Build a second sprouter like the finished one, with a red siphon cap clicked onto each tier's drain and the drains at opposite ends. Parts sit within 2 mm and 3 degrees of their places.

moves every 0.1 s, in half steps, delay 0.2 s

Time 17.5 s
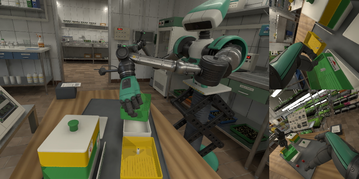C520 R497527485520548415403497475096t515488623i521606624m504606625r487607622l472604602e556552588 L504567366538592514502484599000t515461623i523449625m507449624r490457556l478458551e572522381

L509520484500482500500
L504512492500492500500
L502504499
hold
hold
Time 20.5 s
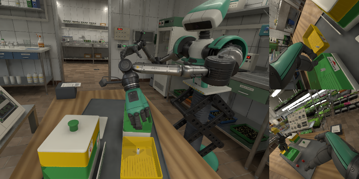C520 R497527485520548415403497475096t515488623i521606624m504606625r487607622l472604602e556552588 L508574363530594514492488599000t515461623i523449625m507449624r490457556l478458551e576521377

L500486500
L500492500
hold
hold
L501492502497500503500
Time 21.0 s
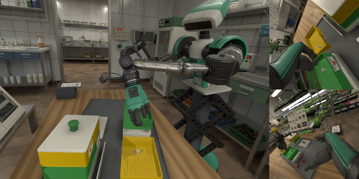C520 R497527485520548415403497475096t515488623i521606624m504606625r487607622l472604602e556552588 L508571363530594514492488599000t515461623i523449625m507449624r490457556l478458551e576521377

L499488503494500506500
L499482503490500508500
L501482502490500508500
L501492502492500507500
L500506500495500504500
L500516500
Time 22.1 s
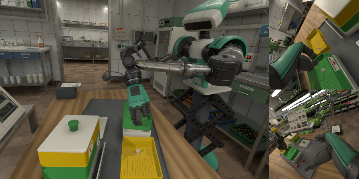C520 R497527485520548415403497475096t515488623i521606624m504606625r487607622l472604602e556552588 L507572364524597506492496600000t515461623i523449625m507449624r490457556l478458551e579521375

L500510500507500491500
L495514498509500490500
L495512498507500491500
L497508497504500494500
L499504498503500497500
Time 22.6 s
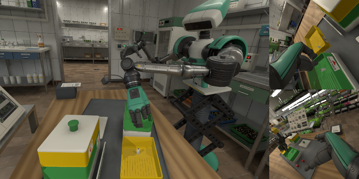C520 R497527485520548415403497475096t515488623i521606624m504606625r487607622l472604602e556552588 L508575364531594511492491599000t516461623i524449626m507449624r490457556l478458551e576522378

L499502498
hold
hold
Lt504468484i495517492m498512494
Lt501488496i498506498m499504498
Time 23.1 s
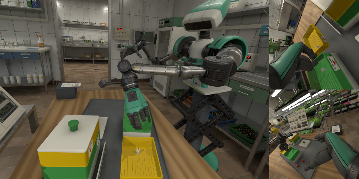C520 R497527485520548415403496475096t515488623i521606624m504606625r487607622l472604602e556552588 L507575364532594512492490599000t516461623i524449626m507449624r490457556l478458551e575522378

Lt500501500i500499500m499500500
Li499499500m499499500
Lt500501500i500498500m500498500
Lt500501500i500498500m500497500
Lt500504499i501491500m500493499r500501501l500501501
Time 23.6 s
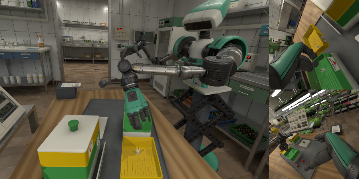C520 R497527485520548415403497475096t515488623i521606624m504606625r487607622l472604602e556552588 L507575364532594512492490599002t516464624i524447626m508447625r490457556l478458551e575522378

Lt500507499i500491499m500492500r500501502
Lt500505500m499494500r500502506l501502505
Lt500501501i499497500m499497501r500501504l501501503
L500498500r501503504l501501506
L500488500r500502503e499488498
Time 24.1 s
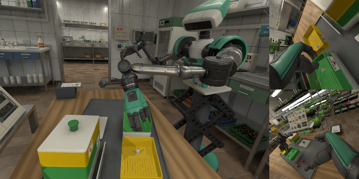C520 R497527485520548415403497475096t515488623i521606624m504606625r487607622l472604602e556552588 L507575364532594512492490599016t515469624i524438625m507439625r490459561l478460555e575522378

L500474500i500501500r500501503l501501504
L501452502r500500502l500500502
L502434506498502501500t500503500i500498500m500497500r500500502
L505434520498510501500t500507500i500493500m500493500r500499501e507466491
L508446535496518499500i500494500r500499501e513460489
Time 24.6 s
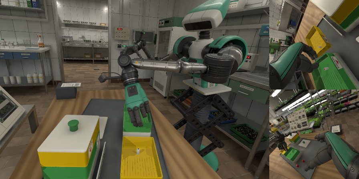C520 R497527485520548415403497475096t515488623i521606624m504606625r487607622l472604602e556552588 L507567365532594512492490599016t515468624i523438625m507438625r490461564l478461559e575518377

L512470553496526499500r500499501e515470488
L517488566494532500500e517484488
L517498573493536498500e517482488
L517498574493538498500e512476492
L517500574494538500500e506468498
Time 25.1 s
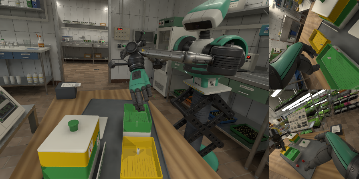C520 R497527485520548415403497475096t515488623i521606624m504606625r487607622l472604602e556552588 L511559380533594497520496598028t515475624i523432625m507431625r490460566l478461560e579511374

L517498574494538500500e501458504
L519500574494538500500e496460508
L517500574494536500500e491464511
L517500574494536500500e488466515
L517502573493538498500e486474515
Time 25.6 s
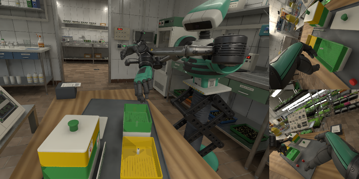C520 R498527485520548415403496475096t515488623i521606624m504606625r487607622l472604602e556552588 L515559397529594481548503587028t515475624i523432625m507431625r490460566l478461560e579502375

L519514572493538498500
L518526570494536500500
L516550560496530499500
L512566547496522501500
L507574525498512501500e477524514
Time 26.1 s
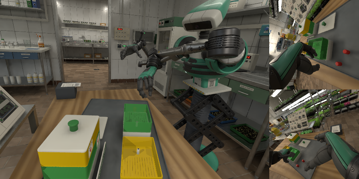C520 R497527485520548415403496475096t515488623i521606624m504606625r487607622l472604602e556552588 L519565414521592467574507567028t515475624i523432625m507431625r490460566l478461560e575500379

L504570511500506500500
L501552502
L500532500
L500514500
hold
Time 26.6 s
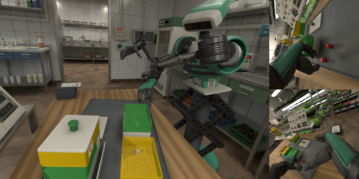C520 R497527485520548415403497475096t515488623i521606624m504606625r487607622l472604602e556552588 L520580417519592465578508563028t515475624i523432625m507431625r490460566l478461560e570506382

hold
hold
L499506498
L497514499
L497528499
L496536499t500497500i500503500m500503500
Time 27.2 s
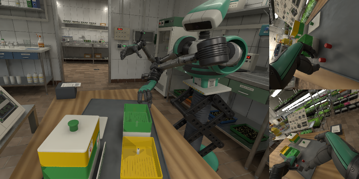C520 R497527485520548415403496475096t515488623i521606624m504606625r487607622l472604602e556552588 L520582417519592465577508563028t515475624i523432625m507431625r490460566l478461560e570507382

L498532501t500495500i500505500m500505500
L500520500i500505500
L500510500t500495500i500506500m500505500
Lt500496500i500506500m500505500
Lt499496500i500506500m500505500
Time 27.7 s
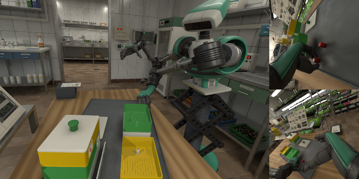C520 R497527485520548415403497475096t515488623i521606624m504606625r487607622l472604602e556552588 L519589417519592465577508563018t516470624i523438626m507437625r490460566l478461560e569511383

Lt500501500i500501500m500505500
Lm500505500
Li500500499m500505500
Lt500497499i500503499m500500499
Lt500490498i499505499m499502499r500500499l501500499
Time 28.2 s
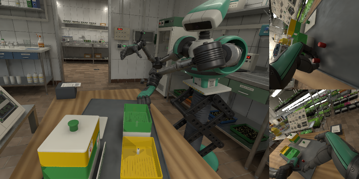C520 R497527485520548415403497475096t515488623i521606624m504606625r487607622l472604602e556552588 L519589417519592465577508563013t515471625i524441625m507444626r490460566l478461560e569511383

Lt501487497i499506499m499503498r500500497l501500497
L502496499t501487497i499506498m500505498
L502486499i499508497m500506497r500500497e502490499
L500472500r500500497l501500498e505480496
L500450500l501500498e510472492
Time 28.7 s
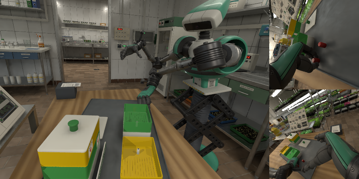C520 R497527485520548415403496475096t515488623i521606624m504606625r487607622l472604602e556552588 L519587417519592465577508563010t515468624i524442625m506443625r490460562l479461557e569510383

L500428500t501488496i498506498r500500497l500500498e515466488
L499414498m500505498r500500497l500500498e519460487
L497412492500502500500t501487496i498507498l500500498
L492424471500506500500t501488497r500499498l500499498
L485444446503510501500l500499498
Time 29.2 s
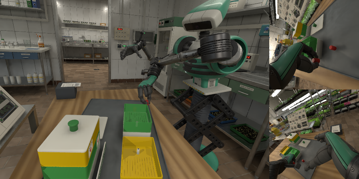C520 R497527485520548415403497475096t515488623i521606624m504606625r487607622l472604602e556552588 L519568416518592465578508562010t515468624i523442626m507443625r491460558l479460553e573501380

L478470419504514501500r499499499
L474488399505516502500
L471498392503518503500t501486496i499508497r499499499l500499499e580512455
L471502392503520503500t502485495i499509497m499506497e578512462
L470510396506518504500t502483494i498510496m499507497r500499499e565520473
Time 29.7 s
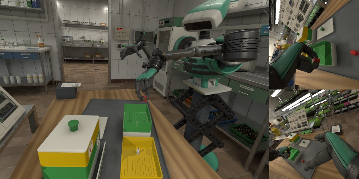C520 R497527485520548415403497475096t515488623i521606624m504606625r487607622l472604602e556552588 L512562393512593466586507551010t515468625i524442626m507444625r490459557l478459551e590501369

L473518404506516504500r500498499e554520479
L481522426503514503500
L488522453501510502500
L495514479
L498506494t501489497i499507498m500504498
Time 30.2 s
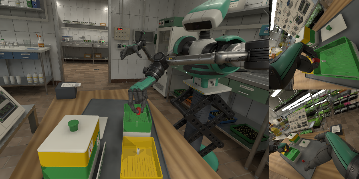C520 R497527485520548415403496475096t515488623i521606624m504606625r487607622l472604602e556552588 L507567374507594468591507540009t515467624i523442626m506444625r490457556l478459551e602505364

hold
hold
L500502500
L501506502501500502500
L501514502
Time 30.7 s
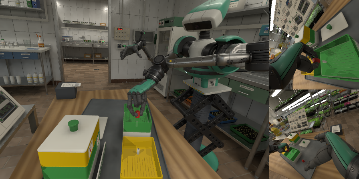C520 R497527485520548415403496475096t515488623i521606624m504606625r487607622l472604602e556552588 L506568374506594468591508540010t515468624i524442626m506444625r490457556l478459551e602506364

L501522502
L501526502
L501524502
L500518500
L500512500
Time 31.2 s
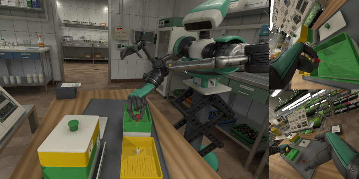C520 R497527485520548415403497475096t515488623i521606624m504606625r487607622l472604602e556552588 L506573374505595468591508540010t515468624i524442626m506444625r490457556l478459551e602507364

hold
hold
hold
L502504499
L502508499t501491498i499506498m500503499
L500514500t500497499i500502499m500501499
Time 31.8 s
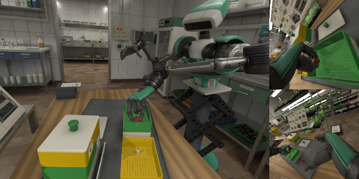C520 R497527485520548415403496475096t515488623i521606624m504606625r487607622l472604602e556552588 L506575374505595468591508540010t515468624i524442626m506444625r490457556l478459551e601508364

L500514500t500501500i500499500m500499500
L500508500503500501500t500501500i500498500m500499500
L502496499505500502500t500502500i500498500m500498500
L502478499513500506500t500502500i500498500m500497500
L502466499520502510500t500503500i500497500m500496500
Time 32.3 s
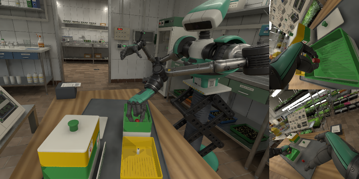C520 R497527485520548415403497475096t515488623i521606624m504606625r487607622l472604602e556552588 L506577374505595469591508540013t515470625i524440626m506442625r490457556l478459551e602508364

L502468495528502514500t500501500i500496500m500496500r500501501l500501501
L504478492531502515500t501495500i500505500m500503501r500503510l501502509
L502490495527502512500t501493500
L501498497520502508500t500493500i500507500m500505500
L499502498510502505500t500494499i499507499m500506499l500500502
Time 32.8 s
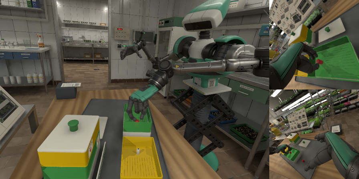C520 R497527485520548415403496475096t515488623i521606624m504606625r487607622l472604602e556552588 L507571374494599491591509541012t515468625i524441626m506441626r490460564l479461558e612510362

L499502498t500495499i500507499m500506499
L500506500t500495500m500505500
L502510499m500504500
L502514499t500497500m500502500
L500516500i499501500
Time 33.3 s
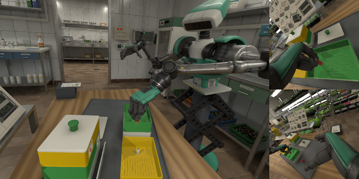C520 R497527485520548415403497475096t515488623i521606624m504606625r487607622l472604602e556552588 L506572374492600496591509540000t515461624i524449625m506448625r490460566l478461560e614510362

L500522500t501493498i498504499m500503499r500500499l501500499
L502528499r500500497l501500497
L501530497
L501532497
Lr500499498l500499498
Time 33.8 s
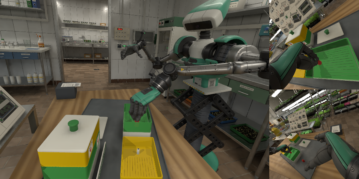C520 R498527485520548415403496475096t515488623i521606624m504606625r487607622l472604602e556552588 L507573374491599495591510540000t514459624i523451625m506451624r490460563l479461557e613511362

L501530496
hold
hold
L501524496
L501518496
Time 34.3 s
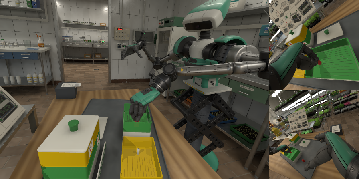C520 R498527485520548415403496475096t515488623i521606624m504606625r487607622l472604602e556552588 L506573374491599495591510540000t514459624i523451625m506451624r490459561l479460556e613511362

L501512496
L501504497
L503492497t501494498
L504476492
L509458478497506503500t501497498i500500499m500499499r500500501l500501501
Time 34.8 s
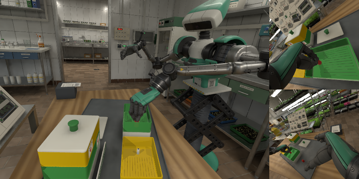C520 R497527485520548415403497475096t515488623i521606624m504606625r487607622l472604602e556552588 L507573374492600496591509540000t515459624i523451625m507450625r490459561l479460556e614511362

L519450462491514505500t500499500i500498500m500498500r500500502l500500502
L529462437484522510500t500507500i502488501m500491500r500499503l500500502
L537482417479526512500t500511500i501489500m500488500r500500502l500500502
L543504405479530514500t500510500i500490500m500489500r500500502
L543518405479532514500e572526513
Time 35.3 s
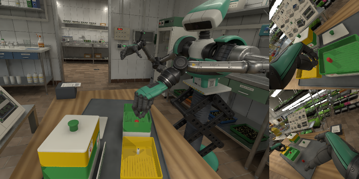C520 R497527485520548415403496475096t515488623i521606624m504606625r487607622l472604602e556552588 L512564361485598487595518526007t515464624i524442626m507443625r490459564l478460558e626513362

L542540407479530514500l501500501e558526514
L537554417479528512500r500501501
L528548435484520508500l501501501
L521538457489514506500
L510518480
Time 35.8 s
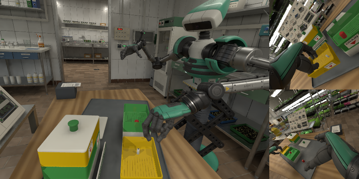C520 R497527485520548415403496475096t515488623i521606624m504606625r487607622l472604602e556552588 L521574337470592476595531497018t515470624i524437625m507436625r490460566l479461560e639518364

hold
hold
hold
hold
L500506500
L502516499
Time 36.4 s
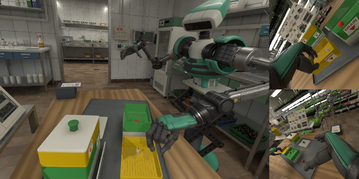C520 R497527485520548415403496475096t515488623i521606624m504606625r487607622l472604602e556552588 L522575336468591475595532495018t515470624i524437625m507436625r490460566l479461560e639518364

L502530499
L502538499t500498500i500503500m500502500
L500534500t500496500i500505500m500504500
L502524499i500505500
Lt500496500i500505500m500504500
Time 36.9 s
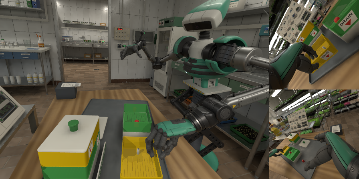C520 R497527485520548415403497475096t515488623i521606624m504606625r487607622l472604602e556552588 L522583336468592475595531495013t515467624i524440626m507439625r490460566l479461560e637517363

L501502502t500497500i500505500m500504500
Lt500497500i500506500m500504500
Lt500496500i500506499m500504500
Li500503499m500504500
Lt500501500i500500499m500505500
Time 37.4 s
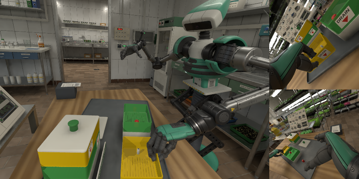C520 R497527485520548415403496475096t515488623i521606624m504606625r487607622l472604602e556552588 L522584336468592475595531495002t515463624i524447626m507445625r490460566l479461560e637517363

Lt500499500i499501500m499500500
Lt502483493i497510496m499506496r500499499l500500499
Lt504466483i495517492m498513491r500500497l500500497
L500498500t506458475i494522489m498519488
L500488500t506460476r500500497l501500497
L500474500i491518491m502519488r500500497l501499497
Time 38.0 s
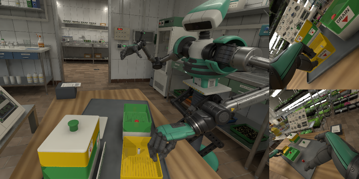C520 R497527485520548415403497475096t515488623i521606624m504606625r487607622l472604602e556552588 L522584336469592475595531495000t514460623i527450624m503447624r490460564l479461557e637517363

L500452500i492520489r500500497
L500434500i493521488r500500497l500500498
L500420500t507462477r500500497l500500498
L500416506e517508507
L500418519e515510506
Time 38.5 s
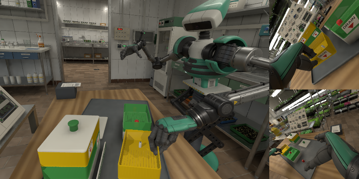C520 R497527485520548415403496475096t515488623i521606624m504606625r487607622l472604602e556552588 L522571336468592475595531495000t514459623i524449625m505447625r490460559l479461554e640517364

L499424539r500499498l500499498
L497442565500498500500
L496464586
L494482599500496500500i494522488r499499499l500499499
L494494604
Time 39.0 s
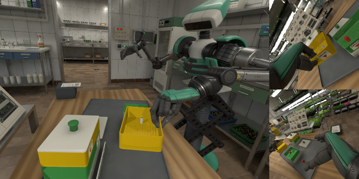C520 R497527485520548415403496475096t515488623i521606624m504606625r487607622l472604602e556552588 L522555346469592475595531496000t514459623i524449625m505446625r491459557l479459551e644519365

L494500606500498500500e489502498
L495504603500498500500r500498500e484502495
L494510599501496502500e477500493
L495518590
L498522566
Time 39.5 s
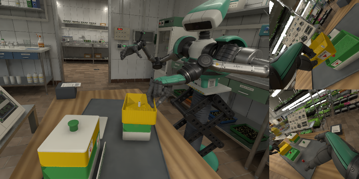C520 R497527485520548415403497475096t515488623i521606624m504606625r487607622l472604602e556552588 L521554372469591473595531498000t514459623i523449625m505447625r490458556l478459551e641518364

L498520543
L498512520
L500504506
hold
hold
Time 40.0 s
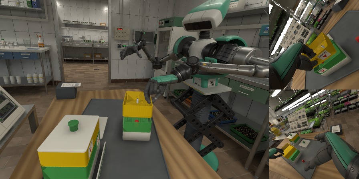C520 R497527485520548415403497475096t515488623i521606624m504606625r487607622l472604602e556552588 L520559385469591474595532499000t514459623i523449625m505447625r490457556l478459551e636517363

L500494500501498497500
L499490503505494496500
L498486505510492492500
L498486505512492492500
L499496503510494492500
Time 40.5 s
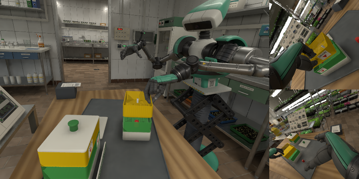C520 R497527485520548415403497475096t515488623i521606624m504606625r487607622l472604602e556552588 L520558385472593475596530502000t514459623i523449625m505447625r490457556l478459551e634516363

L500508500505496496500
L500516500
L500518500
L497516499
L496510495
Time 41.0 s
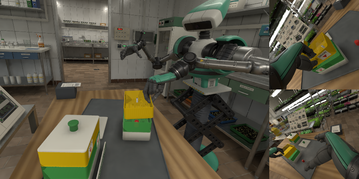C520 R497527485520548415403497475096t515488623i521606624m504606625r487607622l472604602e556552588 L520560386477595480597525507000t514459623i523449625m505447625r490457556l478459551e632515362

L495504493t509463478i495523487m499520487r500500499
L496504495498500505500
L500510500494498508500
L506516504491498511500
L506514504491500511500
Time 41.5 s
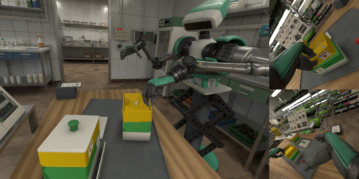C520 R497527485520548415403497475096t515488623i521606624m504606625r487607622l472604602e556552588 L519562385475594478596527507000t514459623i523449625m506447625r490457556l478459551e632515362

L506508504494502508500
L503504503
L503502501
hold
hold
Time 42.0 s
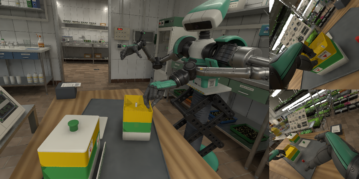C520 R497527485520548415403497475096t515488623i521606624m504606625r487607622l472604602e556552588 L520565386469592474594533506000t514459623i523449625m506447625r490457556l478459550e634516363

Lt506471485i496518491m499516491
Lt502489496i499506497m500506497
Lt500501500i500499500m500499500
Lt500501500i500499500
Lt500502500i499499500m500498500
Lt500502500i499498500
Lt501505500i500493500m500495500r500501501l500501501
Lt501506500i501492500m500494500r500501502l500501503
